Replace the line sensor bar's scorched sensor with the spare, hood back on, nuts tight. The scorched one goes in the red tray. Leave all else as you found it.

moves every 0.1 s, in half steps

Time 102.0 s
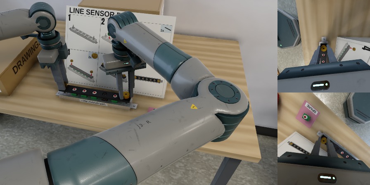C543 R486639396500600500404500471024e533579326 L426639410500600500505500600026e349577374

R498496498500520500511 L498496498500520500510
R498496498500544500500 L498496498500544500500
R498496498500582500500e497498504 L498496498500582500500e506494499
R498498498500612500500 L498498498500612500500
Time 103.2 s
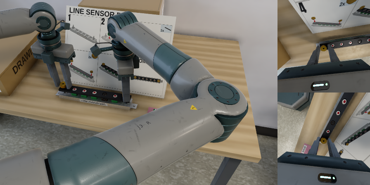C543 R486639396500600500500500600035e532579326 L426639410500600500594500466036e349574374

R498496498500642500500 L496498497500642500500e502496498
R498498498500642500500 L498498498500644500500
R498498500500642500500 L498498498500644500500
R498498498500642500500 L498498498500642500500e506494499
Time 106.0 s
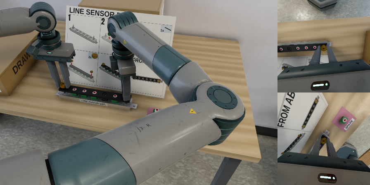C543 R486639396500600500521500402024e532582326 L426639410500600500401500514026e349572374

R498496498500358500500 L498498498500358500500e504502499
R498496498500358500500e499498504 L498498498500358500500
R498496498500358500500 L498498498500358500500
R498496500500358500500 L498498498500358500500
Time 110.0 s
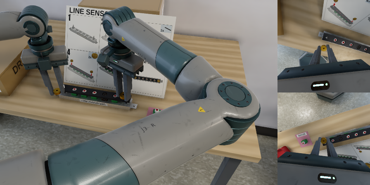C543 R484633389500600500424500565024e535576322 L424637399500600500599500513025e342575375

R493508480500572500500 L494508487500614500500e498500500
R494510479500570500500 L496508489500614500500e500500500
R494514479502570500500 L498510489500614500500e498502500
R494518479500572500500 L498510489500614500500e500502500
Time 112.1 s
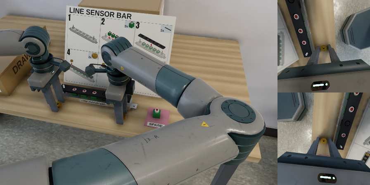C543 R482650381500600500522500598046e538582316 L423650394500600500478500403047e339580375

hold
R498498498
R498494498 L498494500
R498480498 L498480500
R498462498 L500460500
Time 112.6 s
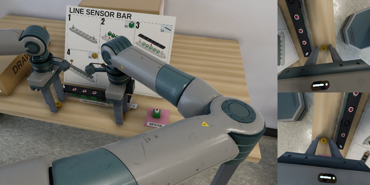C543 R482648381500600500522500598046e538582316 L423649394500600500477500403046e339580375

R494440497501500504500 L512434502501500496500e508462501
R488426498504500513500 L529416506498500489500e514458501
R472424495507500538500 L571414513495500475500e527470497
R458430494511500559500 L609426525491500462500e540492491
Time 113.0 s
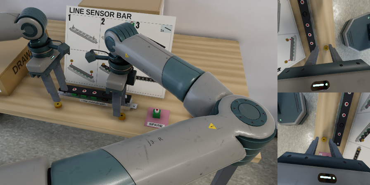C543 R479637380487599503522500598046e539579313 L430636396509600498477500403046e341573376

R456444494515500564500 L638458532489500451500e556524486
R462458497514500554500 L646494535488500447500e561552481
R476474500508502534500 L621530529490498453500e552566481
R486486499 L585554522494498466500e538566481
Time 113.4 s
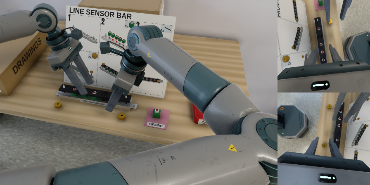C543 R474631380460591509522500597046e544577301 L453635402535593491477499403046e351579373

R492494499501500506500 L546556513498498479500
R496496497 L520546504
L504530499
L500518498502500498500
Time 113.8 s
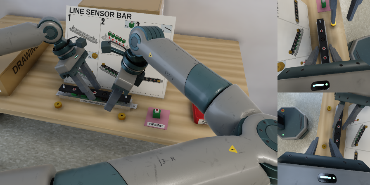C543 R473630380459591509522500598046e544577301 L457643403541591490478500402046e353586371

L498510498
hold
hold
hold
R498498498500500500496 L496498499500500500460
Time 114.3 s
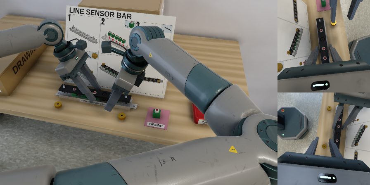C543 R474631380459591509522500598046e544577301 L457644403541591491478500403046e353587371

L496498499500500500460
L498498500500500500462
L498498498
L498496498
L498488498
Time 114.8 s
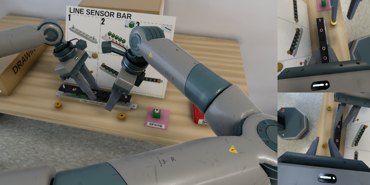C543 R474631380459591509522500598042e544577301 L457644403541591491478500403032e353587371

L498478498
L498466498
L494456497
L475454501
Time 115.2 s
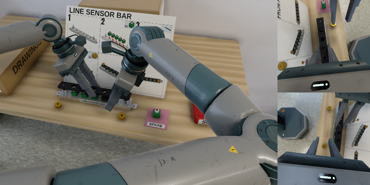C543 R474631380459591509522500598042e544577301 L457640403541591491478500403032e353585372

L450458509
L413468518e423488520
R495498503 L386478523
R487500524 L369486526
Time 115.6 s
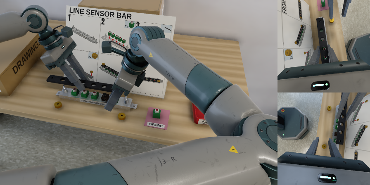C543 R474631380459591509522500598042e544577301 L445634406541591491478501402032e341583375

R476506551 L369490526
R464512583e465518587 L390494522
R456522604e452526607 L418494515
R460538594 L452496507
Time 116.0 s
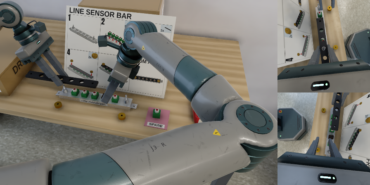C543 R470632389458591509522501598042e539580313 L427633410542590491478500402032e323584376

R469554567
R483556536 L492496499
R492546513
R498530502
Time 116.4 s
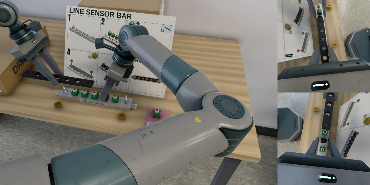C543 R465642401459591508522501598042e535584321 L423633410541591490478500403032e321584376

R498516500
R498506500
R498502500
R498500498
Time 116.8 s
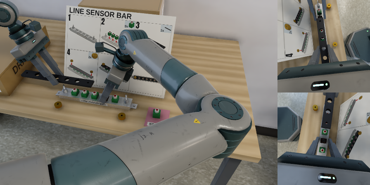C543 R465644401459591509522500598042e534585321 L423633410541591491478500403032e321584376

hold
hold
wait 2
Re493526503
Re489544502
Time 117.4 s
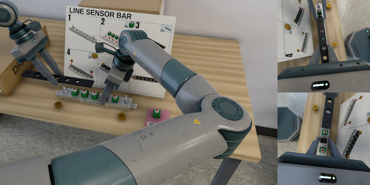C543 R465644401459591509522500598042e534586321 L423633410541591491478500403032e321584376

Re486558501
Re483558503
Re481560503
Re477562506
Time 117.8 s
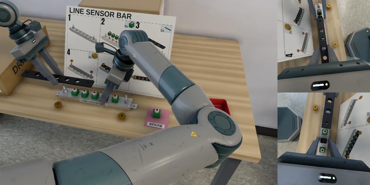C543 R465644401459591509522500598042e532596320 L423633410541591491478500403032e321584376

Re475564505
Re470566507
Re466568508
Re461570511
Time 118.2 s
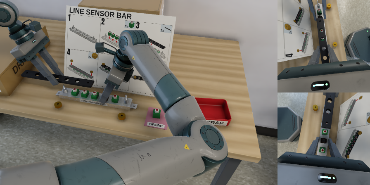C543 R465644401458590509522500598042e528606321 L423633410541591491478500403032e321584376

Re457570512
Re453570514
Re448568515
Re444566518
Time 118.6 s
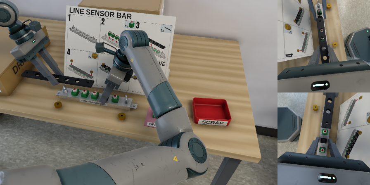C543 R465644401458590509522500598042e521618323 L423633410541591491478500403032e321584376

Re450554517
hold
hold
hold
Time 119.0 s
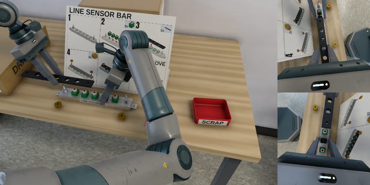C543 R465644401458590509522500598042e515625324 L423633410541591490478500403032e321584376

hold
R498496498500500498460
R498496498500500500460
R498498498500500500460
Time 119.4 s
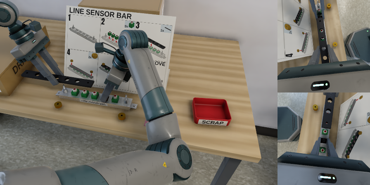C543 R465644401459591509522500598025e515625324 L423633410541591491478500403032e321584376

R498498500
R498496500
R498490500
R498480498e509484504
R498466498e519466506
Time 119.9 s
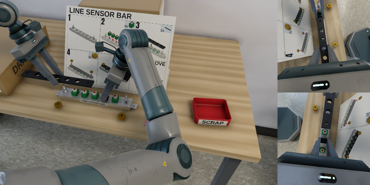C543 R465643401459591509522501598025e515624325 L423633410541591491478500403032e321584376

R498454498e527452507
R498446498e529446509
R503444496500502500500e533438508
R525448495498512498500e544432492
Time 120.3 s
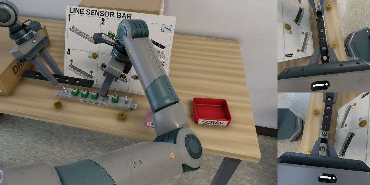C543 R465635401459591509522500597025e520615326 L423633410541591491478500403032e321584376

R557458490497526495500e558424470
R599468482493546493500e568430443
R631478476492560490500
R650484473492568488500
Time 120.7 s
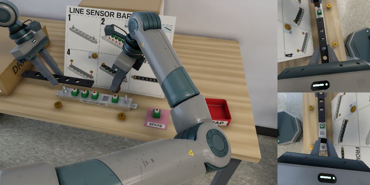C543 R476630399464592513539502592025e531603317 L423633410541591490478500403032e321584376

R658488473494572489500
R662492473496574489500
R662492473500576492500
R662496473501576492500
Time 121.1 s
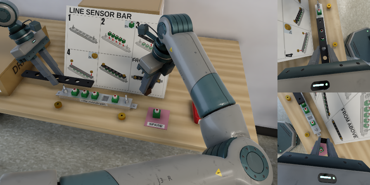C543 R507629395479595524578501563025e541594301 L423633410541591491478500403032e321584376

R662498471505576495500
R662500471507576497500
R662502471511576498500
R660504473513574498500
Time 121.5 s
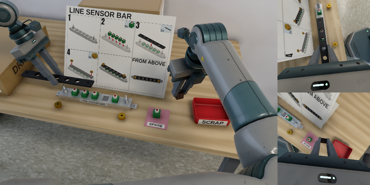C543 R535629390493594533597499522025e548580284 L423633410541591491478500403032e321584376

R653510474514570501500
R628516477514558501500
R597520482512542500500
R555520488508524500500
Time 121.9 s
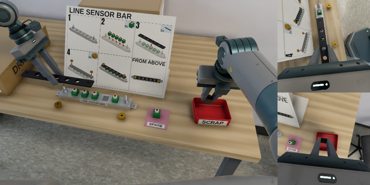C543 R558632387506591540599500486025e549563275 L423633410541591491478500403032e321584376

R525516495
R505508497502504500500
hold
hold
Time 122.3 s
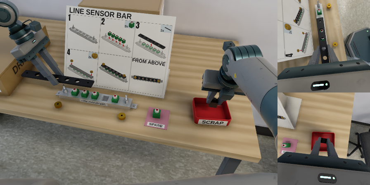C543 R561635386508591541598500481025e549561274 L423633410541591491478500403032e321584376

hold
R498498498
R498500498
R499514496
R499528496
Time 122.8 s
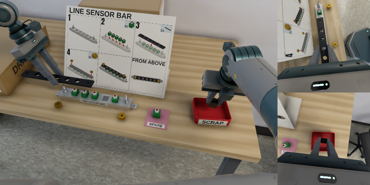C543 R561635386508591541598500481025e549561274 L423633410541591491478500403032e321584376

R498540498
R498542498
R498536498
R499526496
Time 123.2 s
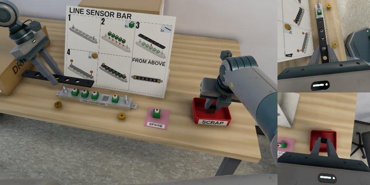C543 R561643386508591541598500481025e549563275 L423633410541591491478500403032e321584376

R499516496
R498508498
hold
hold
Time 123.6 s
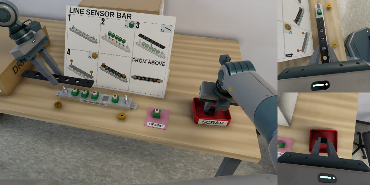C543 R561645386508591542598500481025e549564275 L423633410541591491478500403032e321584376

R498498498
hold
hold
R498498498500500500521
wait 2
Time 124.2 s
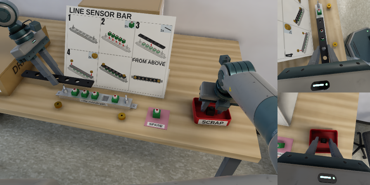C543 R561646386508591541598500481046e549565275 L423633410541591491478500403032e321584376

hold
R498492498
R498484498
R498472498
R496456497
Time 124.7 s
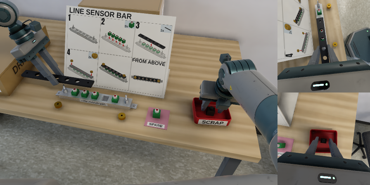C543 R561644386508591541598500481046e549564275 L423633410541591491478500403032e321584376

R484448497
R462444495
R430450493500502500500
R396456491
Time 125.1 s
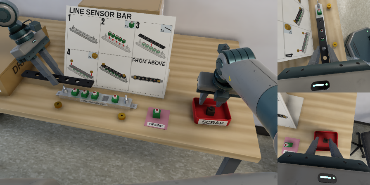C543 R556635386508591541598500481046e549559274 L423633410541591491478500403032e321584376

R370468490500504500500
R357476490
R352488488
R354498489500502500500
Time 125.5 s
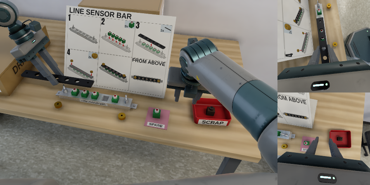C543 R533631384509591541598500479046e549561274 L423633410541591490478500403032e321584376

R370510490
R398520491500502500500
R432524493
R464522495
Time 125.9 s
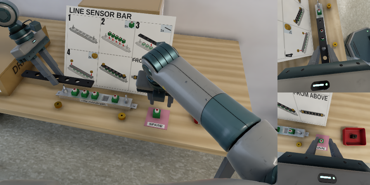C543 R514634383510591541598499478046e548578281 L423633410541591490478500403032e321584376

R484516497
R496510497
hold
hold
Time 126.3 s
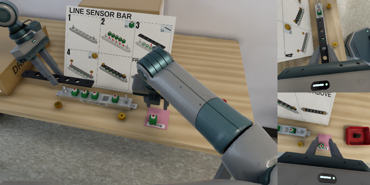C543 R513637383510591541598500478046e548580281 L423633410541591491478500403032e321584376

hold
hold
R490500486500496500500
R484504475500490500500
R480510466500486500500
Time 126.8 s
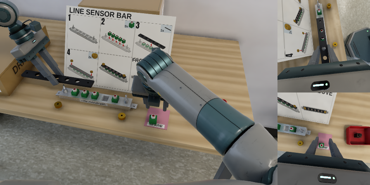C543 R512637382509591541598500479046e548578280 L423633410541591490478500403032e321584376

R480514466500484500500
R486524475
R492530486
R497532493
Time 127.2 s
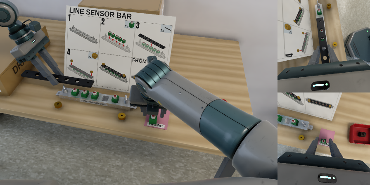C543 R509641377506591542599499487046e549570277 L423633410541591491478500403032e321584376

R498526498
R498518498
R498510498
R498504498
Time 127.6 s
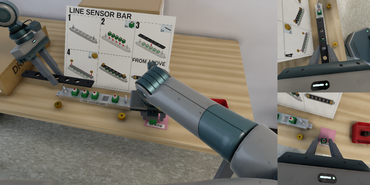C543 R509645377506591541599500487046e549571277 L423633410541591491478500403032e321584376

hold
hold
hold
R498496498502498500460
R498496498502498500460
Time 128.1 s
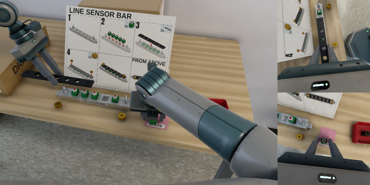C543 R509646377506591542599500487040e549571277 L423633410541591491478500403032e321584376

R500496498500500500460
hold
hold
R498488498
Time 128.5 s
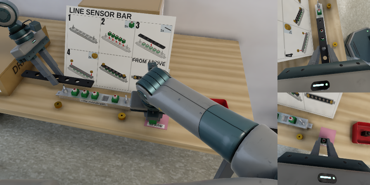C543 R510646377505591542599500487025e549571277 L423633410541591491478500403032e321584376

R498476498
R498456498
R496442499500496500500
R480430508496482499500
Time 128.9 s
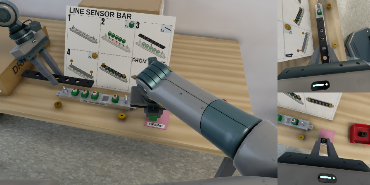C543 R509640377505591542599500488025e549568276 L423633410541591491478500403032e321584376

R462428519491466496500
R437438531487444495500
R417454539485426495500
R404466547486412497500
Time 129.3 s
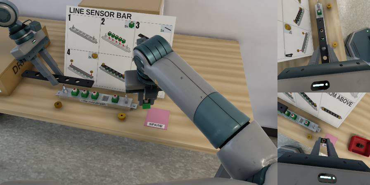C543 R503630381498593537600498509025e546587287 L423633410541591491478500403032e321584376

R393476551490404500500
R390484555493400503500
R392490555499400506500
R394498553504400509500
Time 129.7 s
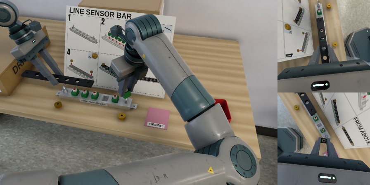C543 R485627390480595525579501561025e536600309 L423633410541591491478500403032e321584376

R397506552508402512500e439532596
R408516544510416514500e454516573
R426526535510434512500e464512552
R453540522509458508500
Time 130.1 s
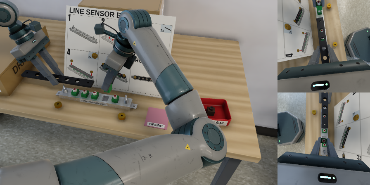C543 R469629399463592512535502594025e528604323 L423633410541591491478500403032e321584376

R476550510
R491552502
R498544498
R498530498
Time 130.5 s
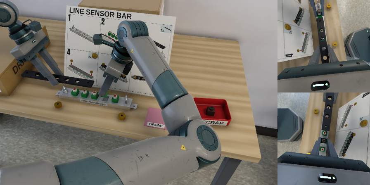C543 R465638401459591509522500597025e526607323 L423633410541591491478500403032e321584376

R498518498
R498508500
hold
hold
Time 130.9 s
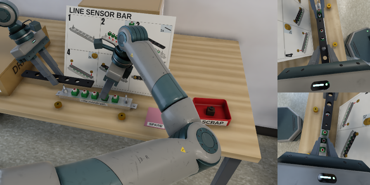C543 R465641401459591510522500597025e526608322 L423633410541591491478500403032e321584376

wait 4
R498498498
R500502498
R500506498
R500508498
R500508498
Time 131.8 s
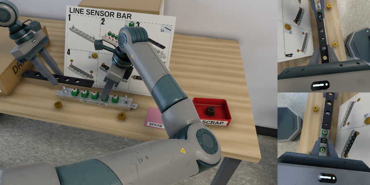C543 R465642401459591510522500597025e526609322 L423633410541591491478500403032e321584376

R498508498
R498508498
R498508498
R498508498
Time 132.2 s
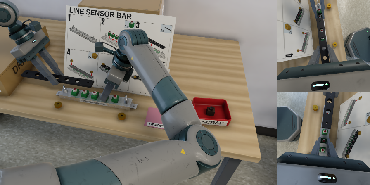C543 R465644401459591510523500597025e526609321 L423633410541591491478500403032e321584376

hold
hold
R498500498500500500517
hold
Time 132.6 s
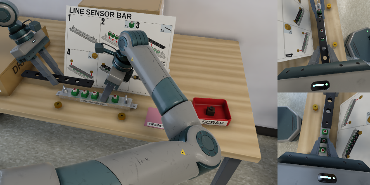C543 R465644401459591510523500597040e526610321 L423633410541591491478500403032e321584376

hold
hold
hold
R498492500
R498484500
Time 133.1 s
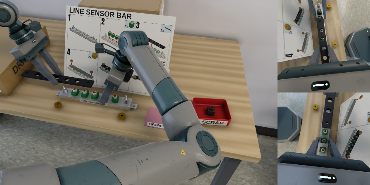C543 R465644401459591510523500597042e527610321 L423633410541591491478500403032e321584376

R498470500
R499456496
R506446481
R514442460
